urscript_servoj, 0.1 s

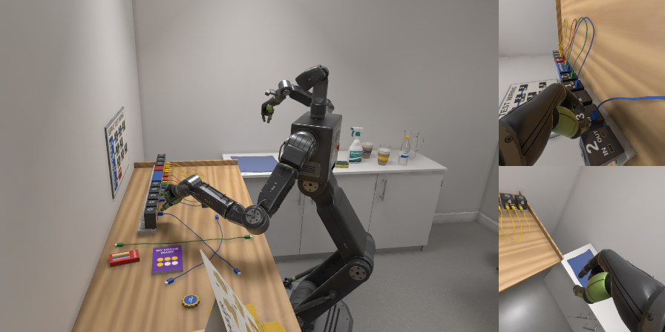R joints 108 85 -74 130 76 -101 70, 372 -376 330, 4 4 -100, 86 -51 2, 7, tips 15 31 125, 15 63 125, 7 44 74, -10 40 66, -21 39 59. L joints 17 43 -9 97 56 -51 -74, 571 350 80, 66 32 -68, -39 92 4, 6, tips 15 -31 124, 15 -62 125, 7 -43 69, -10 -40 62, -22 -39 55. Torso joints 441. Base. Camera -242 1488 781, 33 -88 -35, -93 -36 3
servoj([1.8767, 1.4915, -1.2949, 2.2755, 1.3296, -1.7597, 1.2262]) # right
rq_move(237) # right
set_thumb([0.015, 0.031, 0.125]) # right
set_index([0.015, 0.063, 0.125]) # right
set_middle([0.007, 0.044, 0.074]) # right
set_ring([-0.010, 0.040, 0.066]) # right
set_little([-0.021, 0.039, 0.059]) # right
servoj([0.2966, 0.7546, -0.1601, 1.7014, 0.9709, -0.8908, -1.2972]) # left
rq_move(238) # left
set_thumb([0.015, -0.031, 0.124]) # left
set_index([0.015, -0.062, 0.125]) # left
set_middle([0.007, -0.043, 0.069]) # left
set_ring([-0.010, -0.040, 0.062]) # left
set_little([-0.022, -0.039, 0.055]) # left
set_torso([0.441])
set_base([0.000, 0.000, 0.0000])

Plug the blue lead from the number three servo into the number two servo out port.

set_middle([0.006, 0.043, 0.073]) # right
servoj([0.2505, 0.7687, -0.0994, 1.8139, 0.8831, -0.9536, -1.1654]) # left
rq_move(224) # left
set_thumb([0.015, -0.027, 0.124]) # left
set_index([0.015, -0.066, 0.125]) # left
set_middle([0.006, -0.042, 0.072]) # left
set_ring([-0.010, -0.040, 0.065]) # left
set_little([-0.022, -0.040, 0.057]) # left
set_base([0.000, 0.000, 0.0001])
